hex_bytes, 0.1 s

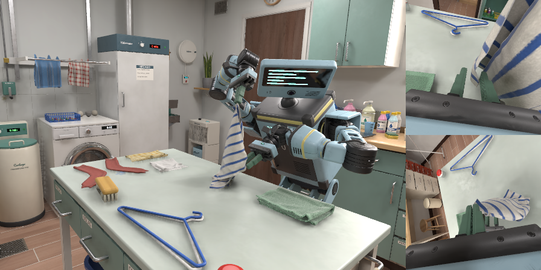R 138 87 1125, -22 77 -59, -52 42 74, 1. L 180 330 1095, -73 49 -47, -54 1 84, 27. Base. Camera 1300, 1 20 98, 100 -3 0

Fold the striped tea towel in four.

800800800800800800F9580580280C800800800DF1800800800
